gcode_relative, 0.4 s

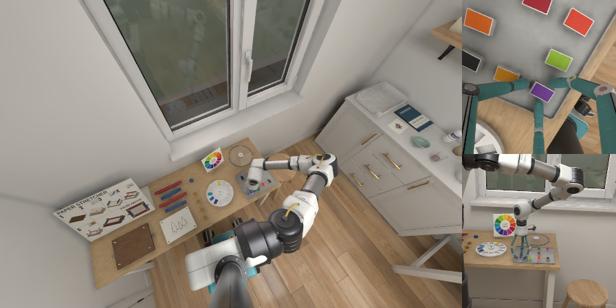R 323 -268 770, 0 0 -100, -100 -8 0, 34, tips 0 -23 199, 20 12 200, -21 12 200. Base. Camera 36 -31 1994, 44 -15 -89, -33 -94 0

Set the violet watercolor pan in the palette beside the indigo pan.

G91 G1 X0.0 Y0.0 Z0.0 A0.0 B0.0 C0.0 S23.3
M100 (thumb) 0.0 5.2 -0.1
M100 (index) -4.9 -2.9 -0.1
M100 (middle) 5.6 -3.2 0.0
